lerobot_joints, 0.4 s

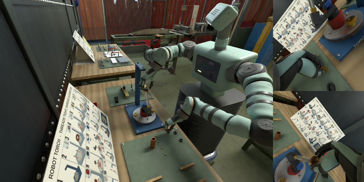R joints 87 30 -53 102 94 -125 115, 520 10 245, -2 -3 -100, 99 10 -3, 29, tips 13 18 104, 20 60 105, 6 60 105. L joints 64 62 -80 130 52 -92 122, 433 167 35, 0 0 -100, -100 -1 0, 2, tips 13 -32 104, 20 -50 105, 5 -44 105. Torso joints 211. Base. Camera 781 569 624, -28 -79 -55, -95 32 1
{"right_j1.pos": 87.4, "right_j2.pos": 30.5, "right_j3.pos": -53.3, "right_j4.pos": 101.7, "right_j5.pos": 93.7, "right_j6.pos": -125.4, "right_j7.pos": 114.6, "right_grip.pos": 36, "right_thumb_x.pos": 12.6, "right_thumb_y.pos": 18.4, "right_thumb_z.pos": 104.5, "right_index_x.pos": 19.5, "right_index_y.pos": 59.9, "right_index_z.pos": 105.0, "right_middle_x.pos": 5.7, "right_middle_y.pos": 60.4, "right_middle_z.pos": 105.1, "left_j1.pos": 63.7, "left_j2.pos": 62.0, "left_j3.pos": -79.8, "left_j4.pos": 129.9, "left_j5.pos": 51.9, "left_j6.pos": -91.7, "left_j7.pos": 121.5, "left_grip.pos": 3, "left_thumb_x.pos": 12.9, "left_thumb_y.pos": -32.4, "left_thumb_z.pos": 103.9, "left_index_x.pos": 19.8, "left_index_y.pos": -50.1, "left_index_z.pos": 105.5, "left_middle_x.pos": 4.9, "left_middle_y.pos": -44.0, "left_middle_z.pos": 104.5, "t1.pos": 211.1, "forward.pos": 0.0, "left.pos": 0.0, "turn_left.pos": 0.0}

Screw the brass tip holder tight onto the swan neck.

{"right_j1.pos": 88.7, "right_j2.pos": 30.7, "right_j3.pos": -52.8, "right_j4.pos": 101.2, "right_j5.pos": 95.4, "right_j6.pos": -126.0, "right_j7.pos": 114.6, "right_grip.pos": 36, "right_thumb_x.pos": 12.8, "right_thumb_y.pos": 18.5, "right_thumb_z.pos": 104.5, "right_index_x.pos": 19.6, "right_index_y.pos": 59.8, "right_index_z.pos": 105.0, "right_middle_x.pos": 5.8, "right_middle_y.pos": 60.3, "right_middle_z.pos": 105.1, "left_j1.pos": 71.7, "left_j2.pos": 63.5, "left_j3.pos": -76.9, "left_j4.pos": 133.3, "left_j5.pos": 64.1, "left_j6.pos": -96.3, "left_j7.pos": 122.4, "left_grip.pos": 0, "left_thumb_x.pos": 13.7, "left_thumb_y.pos": -40.9, "left_thumb_z.pos": 101.0, "left_index_x.pos": 18.2, "left_index_y.pos": -42.1, "left_index_z.pos": 102.6, "left_middle_x.pos": 4.6, "left_middle_y.pos": -42.0, "left_middle_z.pos": 103.6, "t1.pos": 212.4, "forward.pos": 0.0, "left.pos": 0.0, "turn_left.pos": 0.0}
